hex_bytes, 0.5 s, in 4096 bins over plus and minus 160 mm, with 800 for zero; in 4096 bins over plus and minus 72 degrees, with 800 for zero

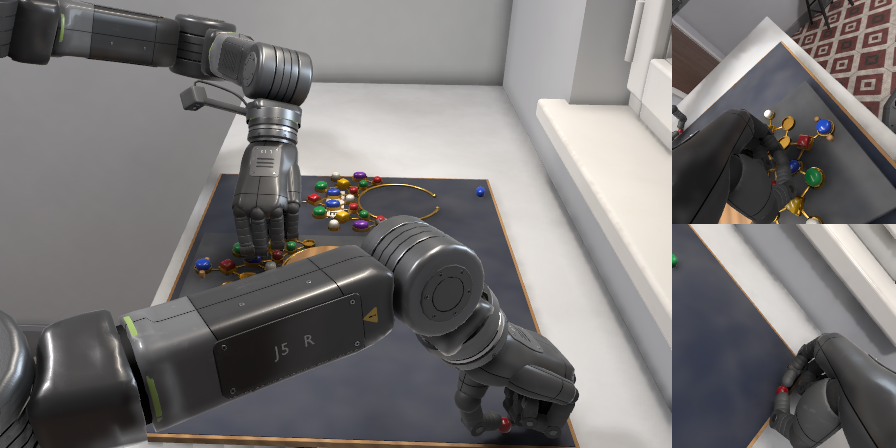R 155 475 482, 0 100 0, 95 0 30, 1, tips 18 35 106, 18 57 108, 7 44 66, -10 41 59, -22 41 53. L -93 465 761, 0 100 0, 8 0 100, 0, tips 18 -40 106, 19 -50 107, 6 -43 71, -10 -40 63, -21 -39 57. Base. Camera 491, 0 48 88, 100 -1 0

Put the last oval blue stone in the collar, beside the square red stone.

8057F87F7800800800FF68008008008008008008008008008008008008008008008058007FA800800800FFF8007F37FD8008107F48027FF7B48027F47CD7FA7F57DC800800800
